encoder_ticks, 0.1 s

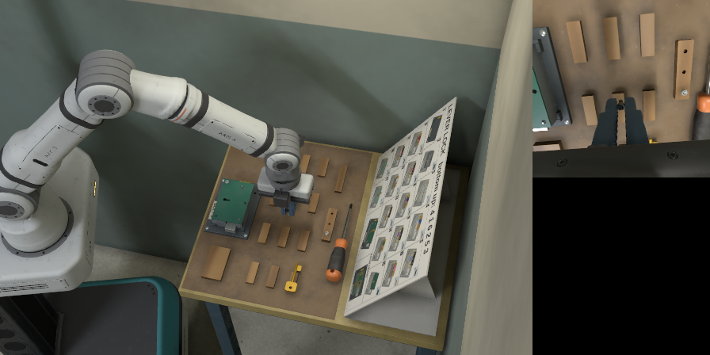R joints 2 38 97 0 46 -74, 626 -19 74, 0 0 -100, 95 -31 0, 8. Torso joints 516. Base. Camera 645 -918 1544, -4 56 -83, 100 -6 -8
2069,2476,3147,2047,2569,1211,8,516,0,0,2048

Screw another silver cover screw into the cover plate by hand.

2061,2415,3268,2048,2513,1218,0,516,0,0,2048
